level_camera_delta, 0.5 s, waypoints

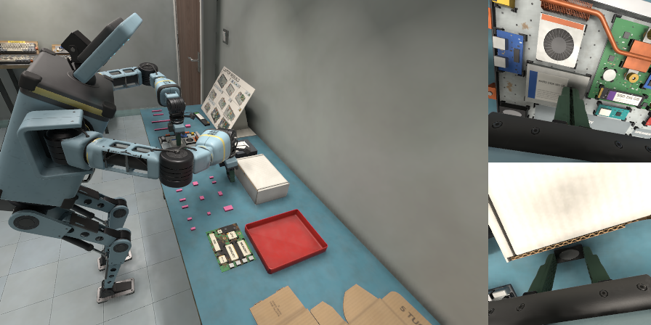R 2 691 864, 14 99 6, 35 1 -94, 44. L -281 680 1094, -1 100 1, 43 1 -90, 3. Base. Camera 713, 5 58 81, 100 -9 0

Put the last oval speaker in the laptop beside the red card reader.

R500500500499501500490 L500500500500500500511 B500500500
